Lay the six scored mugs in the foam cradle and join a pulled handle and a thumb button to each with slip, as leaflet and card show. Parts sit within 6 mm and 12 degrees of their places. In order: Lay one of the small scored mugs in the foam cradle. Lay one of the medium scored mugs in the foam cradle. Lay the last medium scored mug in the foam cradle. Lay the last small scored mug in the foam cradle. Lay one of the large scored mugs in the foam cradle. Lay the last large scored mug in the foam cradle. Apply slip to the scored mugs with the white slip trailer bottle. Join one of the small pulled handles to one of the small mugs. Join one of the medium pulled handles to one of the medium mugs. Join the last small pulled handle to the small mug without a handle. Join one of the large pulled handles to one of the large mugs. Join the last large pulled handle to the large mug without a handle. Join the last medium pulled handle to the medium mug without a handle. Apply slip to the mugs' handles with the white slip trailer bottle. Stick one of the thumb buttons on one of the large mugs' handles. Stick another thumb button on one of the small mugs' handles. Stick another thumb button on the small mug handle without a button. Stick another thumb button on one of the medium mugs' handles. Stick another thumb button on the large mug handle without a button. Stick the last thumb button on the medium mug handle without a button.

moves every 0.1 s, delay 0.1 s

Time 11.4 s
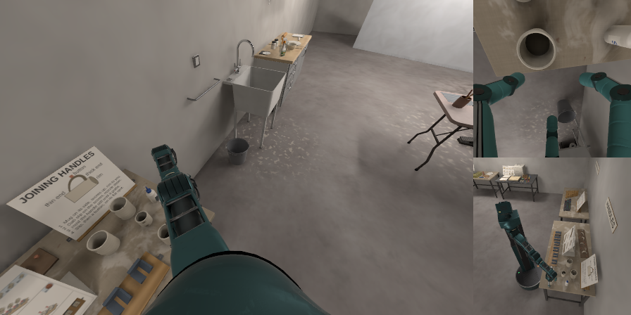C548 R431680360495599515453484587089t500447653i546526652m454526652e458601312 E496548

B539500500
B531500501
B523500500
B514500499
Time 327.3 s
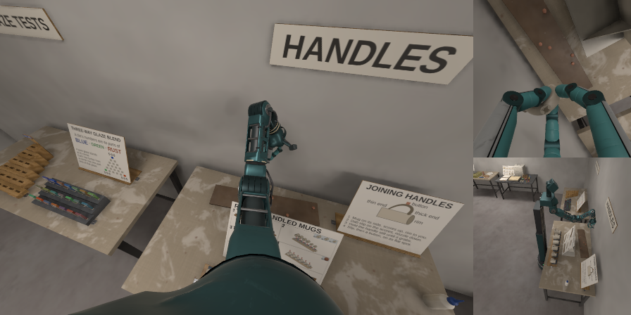C548 R534638376497600494403496478006t500490652i512507652m491505652e511609318 E518548

Rt501509495i485490491m512497494 B462500490
Rt501505497i489492493m507499497 B451501487
Rt501505497i489492493m507499497 B444501485
Rt501505497i489492493m507499497 B440501485
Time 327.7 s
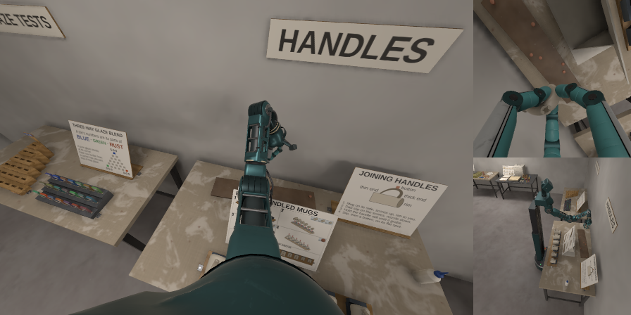C548 R534638376497600493403496478007t500490652i512507652m490506652e512609320 E518548

Rt501506497i487491492m507499497 B439501485
Rt501506497i487491492m507499497 B441501485
Rt501506497i487491492m507499497 B446501486
Rt501506497i487491492m507499497 B453501488
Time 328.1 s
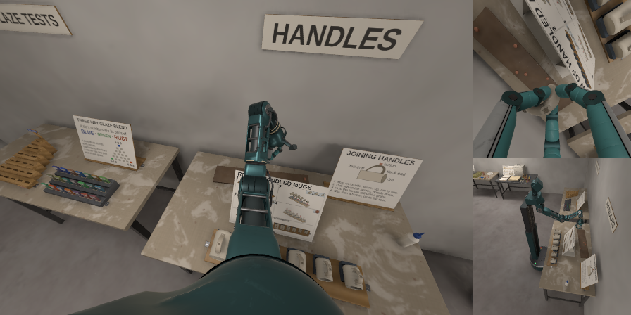C548 R534637377497600494403496478007t500490652i512507652m490506652e512609321 E518548

Rt501506497i487491492m507499497 B464500491
Rt501506497i487491492m507499497 B476500495
Rt501506497i487491492m507499497 B489500497
Rt501505497i487491492m507499497
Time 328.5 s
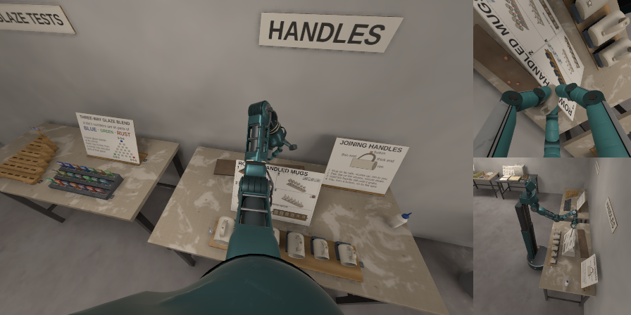C548 R534637377497600494403496478007t500490652i512507652m490506652e512609321 E518548

Rt501505497i487491492m507499497
Rt501506497i487491492m507500497
Rt501506498i487491492m507500497
Rt501506498i487491492m507500497
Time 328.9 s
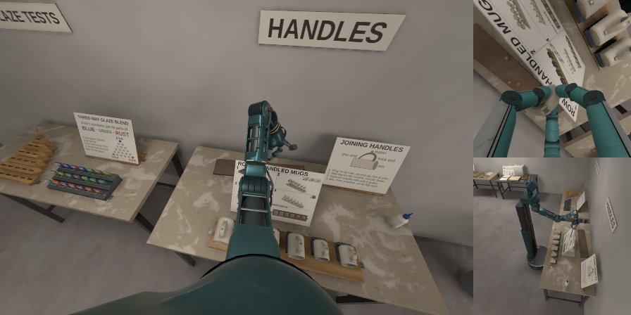C549 R534638376497600494403495478007t500490652i512507652m490506652e511609317 E518548

Rt501506497i487491492m507500497
Rt501506497i487491492m507500497
Rt501506497i487491492m508500497
Rt501505497i488491492m508500497
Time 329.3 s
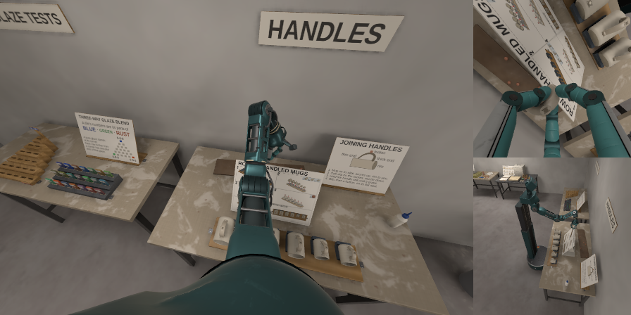C548 R534637377497600494403496478007t500490652i512507652m490506652e512609318 E518548

R500500499t501505497i488491492m508500497
R500504491499500500500t501505497i488491492m507500497
R501512482498500500500t501506497i488491493m507500497
R501522473497499500500t501506498i488491493m507500497
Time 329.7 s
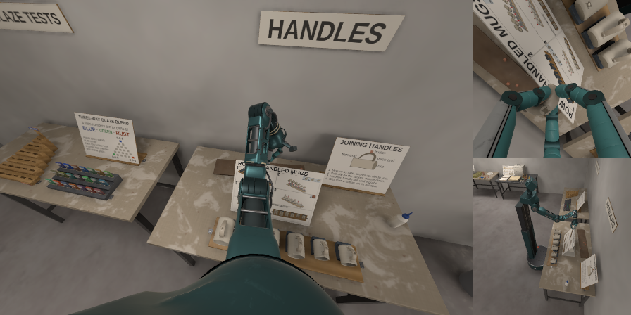C548 R534639374497600493403495478007t500490652i512507652m490506652e512610317 E518548

R502529465496498501500t501506498i488491493m507500497
R502535458495498501500t501506497i488491492m508500497
R502538454495498501500t501506497i487491492m508500497
R502540451495499501500t501506497i487491492m508500497
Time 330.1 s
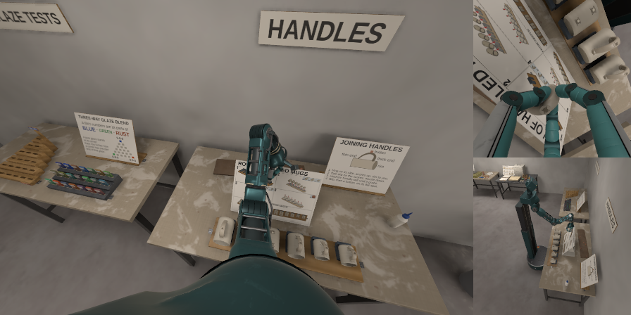C548 R535653358496599487403493476007t500490652i512507652m490506652e511624306 E518548

R501540450495499501500t501505497i488491493m508500497
R499538450495498501500t501505497i488491493m508500497
R499534450495498501500t501506497i488491492m507500497
R499530453495498501500t501506497i487491492m507500497
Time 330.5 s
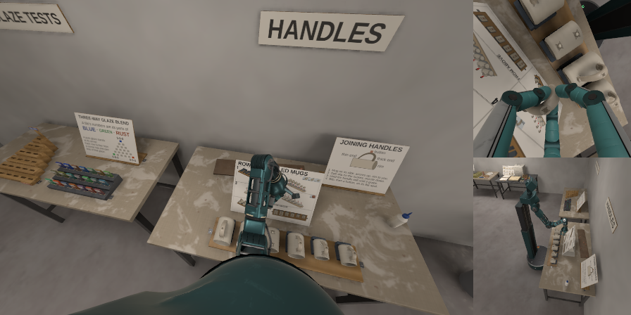C548 R535670336495598480404490474007t500490652i512507652m490506652e510639287 E518548

R499527457495498501500t501506497i487491492m507500497
R500523464496499501500t501506498i488491493m507500498
R501521471498499501500t501506498i488491493m507500498
R501518479499499501500t501506497i488491492m508500497
